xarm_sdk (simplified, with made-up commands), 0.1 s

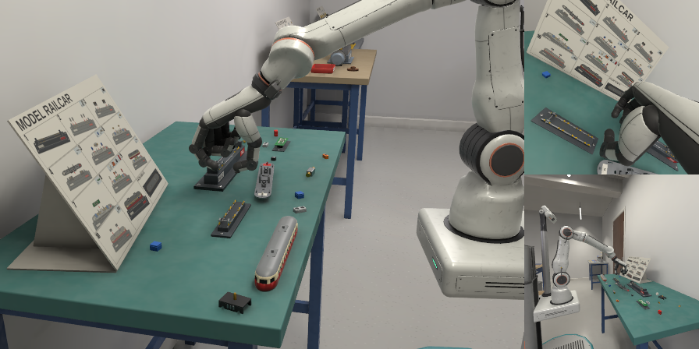R 633 49 79, 1 -1 -100, 99 -17 1, 16, tips 24 40 155, 25 93 156, 9 62 105, -14 57 94, -30 55 84. Base. Camera 485 1193 485, 6 -94 -34, -100 -6 0
arm.set_servo_cartesian([633.1, 48.5, 78.7, 179.5, 0.5, 80.1])
arm.set_gripper_position(100)
arm.move_thumb(24.2, 40.2, 154.7)
arm.move_index(24.7, 93.4, 156.4)
arm.move_middle(8.7, 61.6, 105.2)
arm.move_ring(-14.2, 56.9, 93.6)
arm.move_little(-30.2, 55.1, 84.3)
base.move(0.0, 0.0, 0.0)

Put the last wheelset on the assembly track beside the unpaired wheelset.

arm.set_servo_cartesian([628.6, 100.8, 76.4, 179.9, 0.1, 80.5])
arm.move_thumb(24.3, 40.2, 154.8)
arm.move_index(24.7, 93.2, 156.3)
arm.move_middle(8.7, 61.8, 105.5)
arm.move_ring(-14.3, 56.9, 93.8)
arm.move_little(-30.3, 55.1, 83.7)
base.move(-0.1, 0.0, 0.0)
